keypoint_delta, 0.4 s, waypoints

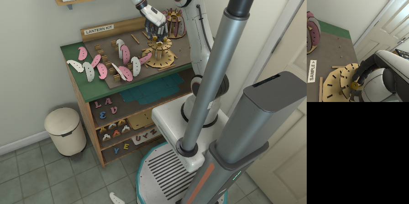R 54 689 1103, -1 100 -1, 99 1 -15, 25, tips 21 43 177, 33 89 178, 9 90 178, -14 57 93, -30 56 83. Base. Camera 1699, 5 75 65, 100 -7 0

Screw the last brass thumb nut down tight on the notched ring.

R500499498511499467490499540t500500500i500500500m500500500r500500501l500500501 B500500500
